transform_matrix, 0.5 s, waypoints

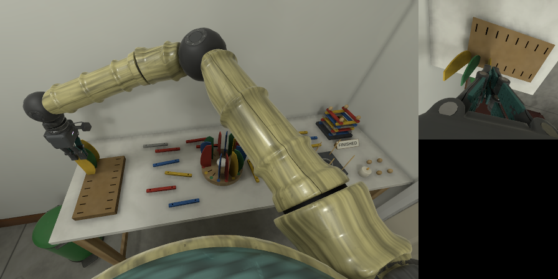R 693 338 164, 6 7 -100, -99 10 -5, 2. Base. Camera 128 -21 729, 66 -18 -73, -26 -97 0
matrix: -0.091 -0.994 0.057 0.693 -0.993 0.095 0.069 0.338 -0.074 -0.050 -0.996 0.164; gripper: 0.002
base: 0.000 0.000 0.000

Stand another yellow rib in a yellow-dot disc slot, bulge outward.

matrix: 0.047 -0.998 0.042 0.689 -0.997 -0.044 0.071 0.301 -0.069 -0.046 -0.997 0.284; gripper: 0.000
